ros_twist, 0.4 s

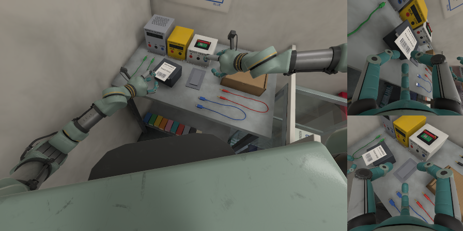R 551 -265 201, 76 25 -60, -7 -89 -45, 60, tips 0 -39 147, 33 18 147, -33 19 147. L 579 9 107, 68 -60 -42, 28 -32 90, 29, tips 0 23 146, 19 -11 146, -20 -11 146. Base. Head -10 62. Camera 89 -12 649, 45 -8 -89, -17 -99 0

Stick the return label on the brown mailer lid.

right_twist: {linear: {x: -0.001, y: 0.000, z: 0.000}, angular: {x: 0.00, y: 0.00, z: 0.00}}
right_gripper: {position: 0.060}
right_thumb: {thumb_x: 0.000, thumb_y: 0.000, thumb_z: 0.000}
right_index: {index_x: 0.000, index_y: 0.000, index_z: 0.000}
right_middle: {middle_x: 0.000, middle_y: 0.000, middle_z: 0.000}
left_twist: {linear: {x: -0.002, y: 0.000, z: -0.004}, angular: {x: -0.01, y: 0.01, z: 0.00}}
left_gripper: {position: 0.032}
left_thumb: {thumb_x: 0.000, thumb_y: 0.000, thumb_z: 0.000}
left_index: {index_x: 0.000, index_y: 0.000, index_z: 0.000}
left_middle: {middle_x: 0.000, middle_y: 0.000, middle_z: 0.000}
cmd_vel: {linear: {x: 0.000, y: 0.000}, angular: {z: 0.000}}
head: {pan: 0.00, tilt: 0.00}
